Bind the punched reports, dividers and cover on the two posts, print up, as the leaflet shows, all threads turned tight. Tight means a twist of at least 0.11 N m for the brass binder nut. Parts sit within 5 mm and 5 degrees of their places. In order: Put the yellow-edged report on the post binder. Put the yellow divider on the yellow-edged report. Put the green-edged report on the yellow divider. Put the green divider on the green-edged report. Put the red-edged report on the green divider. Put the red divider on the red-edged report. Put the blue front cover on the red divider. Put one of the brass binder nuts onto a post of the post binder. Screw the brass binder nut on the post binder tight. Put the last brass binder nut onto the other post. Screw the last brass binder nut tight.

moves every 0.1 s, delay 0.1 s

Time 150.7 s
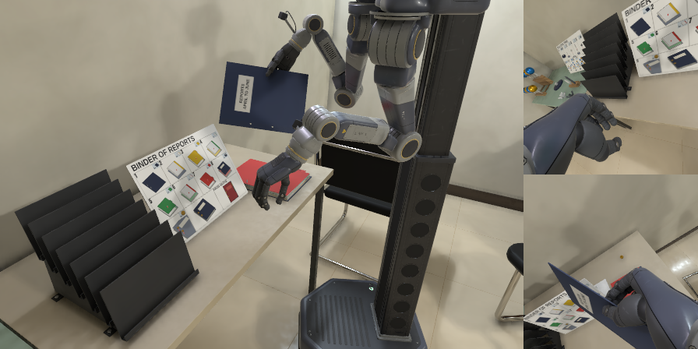C528 R510574587445551433465559573000t515541624i520554625m505553625r487549621l473552608e591597598 L508623451502600499599498516020t515471624i521436626m504436625r488435622l472433609e599597485

R526542520484508501500 L494521544497501494500
R523546518484508501500 L494521544497501493500
R520548516485507500500e487497454 L494521544498501493500e486508483
R517549515486507500500e497497474 L494520544498502494500e479510479
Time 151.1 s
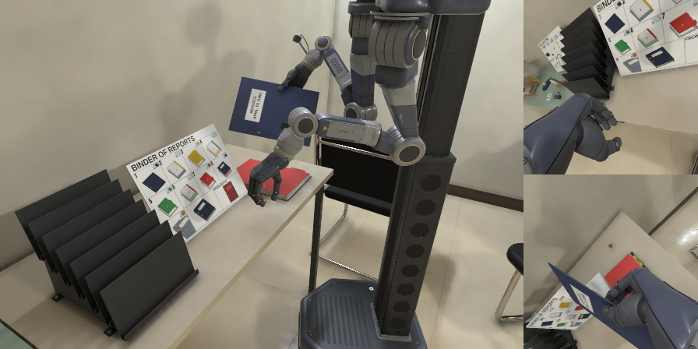C528 R520591596436533431472574561000t515541624i520554625m505553625r487549621l473552608e590603561 L505633470512599495598489515020t515471624i521436626m504436625r488435622l472433609e599598479

R515553516485507500500e501498485 L494519544498501494500e467512467
R512550516486507501500e500498492 L495519543498501494500
R507545513488506501500e499499498 L496519539498501494500e433503441
R504545511489506500500 L497520537498501494500
